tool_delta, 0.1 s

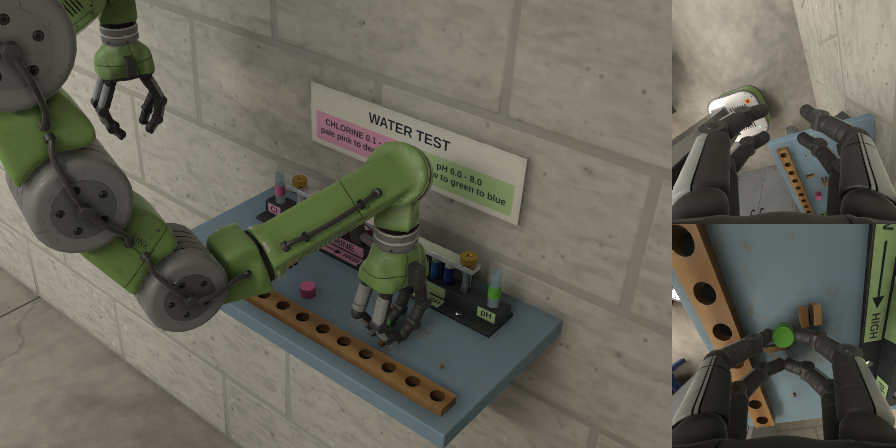R 82 753 899, 0 100 0, 78 0 63, 18, tips 19 -17 146, 18 17 146, -18 6 142, -18 -6 142. L -346 615 1274, 0 100 0, 88 0 48, 34, tips 19 25 147, 18 -25 147, -18 -25 147, -18 25 147. Base. Camera 770, 0 54 84, 100 -1 0

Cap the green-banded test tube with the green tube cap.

R498504479500500499485t500514495i500482493m500493497r500507497 L500500500500500500499t500501500i500500500m500500500r500500500 B500500500
